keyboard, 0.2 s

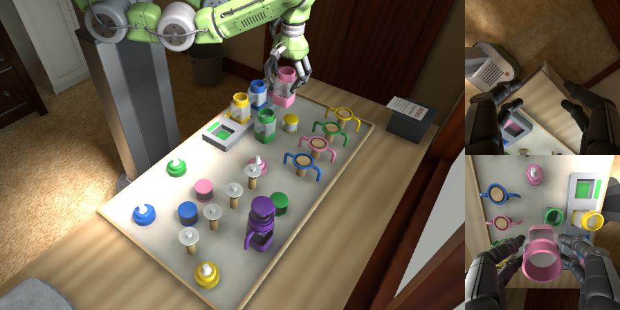R 151 542 812, 0 100 0, -81 0 59, 51, tips 18 -34 146, 18 33 146, -18 34 146, -18 -33 146. L 208 619 1254, 0 100 0, 99 0 15, 66, tips 18 41 146, 18 -41 146, -18 -41 146, -18 41 146. Base. Camera 760, 0 72 69, 100 0 0

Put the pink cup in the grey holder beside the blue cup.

R> a2 w47 x15
